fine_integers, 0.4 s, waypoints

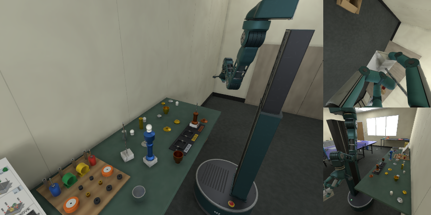R 233 -460 224, -4 -73 -68, -18 -66 73, 57, tips 0 30 107, 35 20 156, -34 20 155. Base. Camera 43 1095 697, 44 -76 -47, -86 -51 1
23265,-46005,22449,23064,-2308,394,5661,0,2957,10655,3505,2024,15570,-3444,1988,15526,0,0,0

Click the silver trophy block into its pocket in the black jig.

23294,-45953,22562,23029,-2308,385,4194,0,2977,10578,2354,1352,15329,-2236,1342,15259,5643,0,5
